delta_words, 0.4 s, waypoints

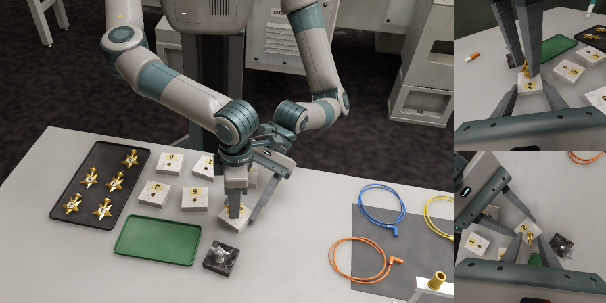R 18 778 589, 0 100 0, 2 0 -100, 43. L 37 827 615, -48 62 -63, -79 0 61, 65. Camera 1696, 0 71 70, 100 0 0

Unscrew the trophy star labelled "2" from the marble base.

R left 1 cw 62 open 17 L right 0 tipaway 0 close 10
